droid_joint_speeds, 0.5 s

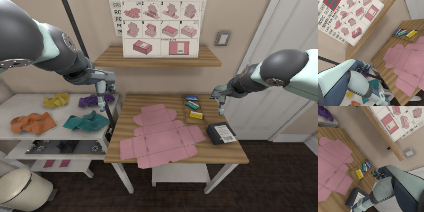R joints 151 42 52 108 64 -11 -28, 511 -233 1127, 0 0 -100, 100 0 0, 81, tips 13 -10 103, 18 89 104, 3 90 105, -11 90 102. L joints 162 34 64 109 76 -25 -19, 440 164 1217, 0 0 -100, -100 0 0, 81, tips 13 10 103, 18 -89 104, 3 -89 105, -11 -90 102. Torso joints 715. Base. Head 0 42. Camera 137 0 1455, 74 0 -67, 0 -100 0

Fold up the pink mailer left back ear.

[-0.01, 0.00, 0.00, -0.01, 0.00, 0.00, 0.00, 0.00, 0.000, 0.000, 0.000, 0.000, 0.000, 0.000, 0.000, 0.000, 0.000, 0.000, 0.000, 0.000, -0.15, -0.04, -0.06, -0.03, -0.08, 0.11, 0.04, 0.00, 0.000, 0.000, 0.000, 0.000, 0.000, 0.000, 0.000, 0.000, 0.000, 0.000, 0.000, 0.000, 0.000, 0.000, 0.000, 0.000, 0.00, 0.00]
